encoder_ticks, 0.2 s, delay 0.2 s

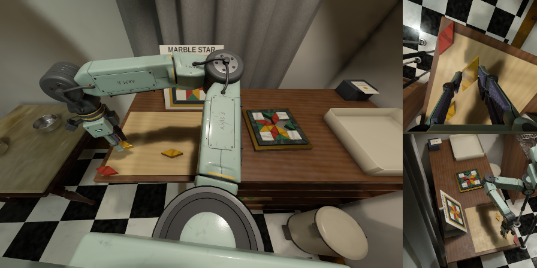R joints 8 109 -81 115 -69 90 -7, 481 340 888, 1 0 -100, 90 44 1, 34. Torso joints 581. Base. Camera 230 8 1303, 61 6 -79, 10 -100 0
2136,3284,1132,3359,1257,3076,1971,34,581,0,0,2048

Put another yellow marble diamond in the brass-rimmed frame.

2317,3279,1182,3434,1281,3091,1976,1,581,0,0,2048
